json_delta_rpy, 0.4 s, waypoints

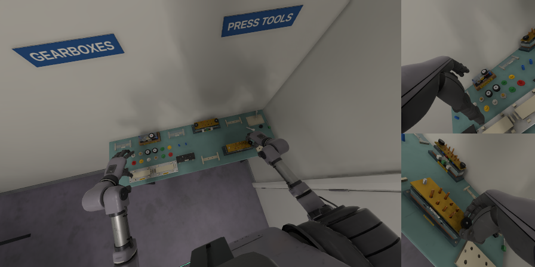R 351 -416 83, 0 -1 -100, 99 13 -1, 30, tips 15 24 124, 23 70 125, 5 69 125, -11 40 66, -27 38 59. L 435 276 231, 21 -9 -97, -94 24 -23, 96, tips 15 12 123, 26 -105 124, 5 -106 125, -16 -106 122, -40 -102 103. Base. Camera 212 -19 933, 34 -13 -93, -35 -94 0

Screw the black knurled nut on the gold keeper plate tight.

{"right": {"position": {"x": -0.1, "y": -1.4, "z": -0.4}, "rotation": {"roll": 0.6, "pitch": -0.1, "yaw": 48.9}, "grip": 0.25, "thumb": {"thumb_x": 0.0, "thumb_y": 3.0, "thumb_z": 0.0}, "index": {"index_x": 0.0, "index_y": -4.0, "index_z": 0.0}, "middle": {"middle_x": 0.0, "middle_y": -4.0, "middle_z": 0.0}, "ring": {"ring_x": -0.2, "ring_y": 0.1, "ring_z": -0.2}, "little": {"little_x": -0.3, "little_y": 0.1, "little_z": -0.4}}, "left": {"position": {"x": 0.4, "y": -0.2, "z": 0.0}}, "base": {"forward": 0.0, "left": 0.1, "turn_left": 0.0}}
